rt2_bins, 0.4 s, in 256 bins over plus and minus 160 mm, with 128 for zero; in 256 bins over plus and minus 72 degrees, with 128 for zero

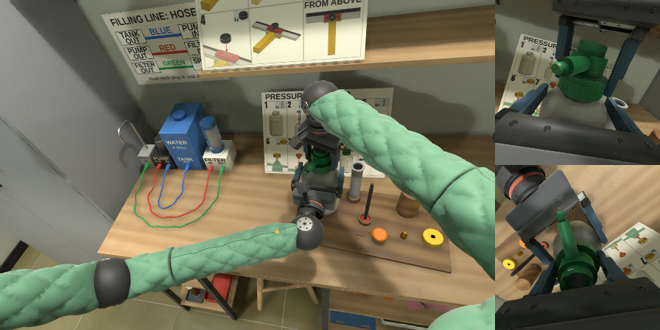R 826 -315 220, 1 0 -100, 37 93 0, 72. L 822 -314 183, 100 -1 0, -1 -100 1, 107. Base. Camera 276 -404 842, 59 35 -73, 31 -93 -19

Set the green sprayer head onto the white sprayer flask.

0 129 127 128 128 128 111 112 128 128 128 128 128 128 46 128 128 128
